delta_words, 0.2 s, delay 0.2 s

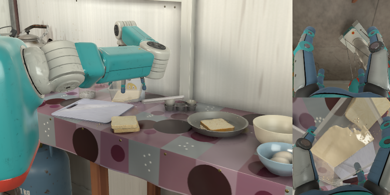R -78 336 1265, -1 100 0, -100 -1 7, 110, tips 0 -68 124, 89 0 112, 0 55 125, -92 0 111. L -496 227 1092, 0 100 0, 99 0 16, 126, tips 0 73 123, 73 0 123, 0 -73 123, -73 0 123. Camera 456, 0 29 96, 100 1 0

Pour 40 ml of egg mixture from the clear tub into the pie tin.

R left 73 away 58 cw 9 close 15t499507502i490503506m496487501r508502505 L right 0
